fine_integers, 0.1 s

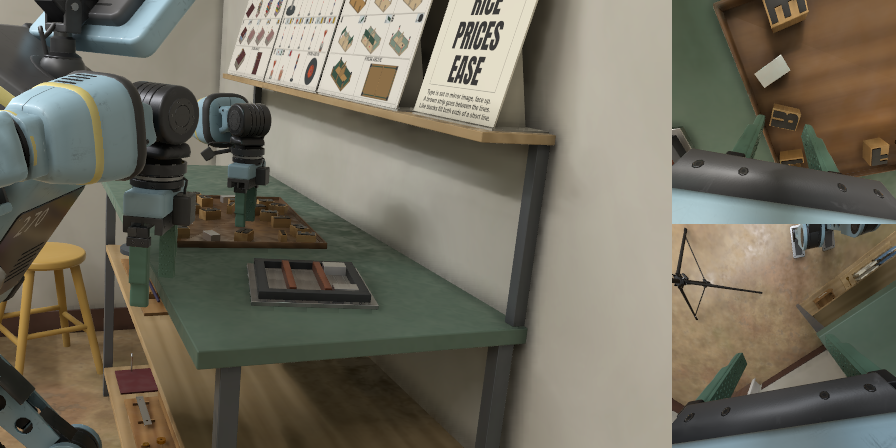R 380 -305 118, 0 0 -100, 0 100 0, 110. L 385 373 55, 1 1 -100, 16 99 1, 52. Base. Camera 626 -1198 410, -3 98 -22, 100 5 8
38009,-30468,11776,-1,-31415,-15,11000,38537,37274,5498,2581,31166,105,5193,0,0,0

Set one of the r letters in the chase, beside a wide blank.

38025,-30467,11773,3,-31412,1,11000,38459,37386,5299,2579,31199,107,5193,9,-3,-1
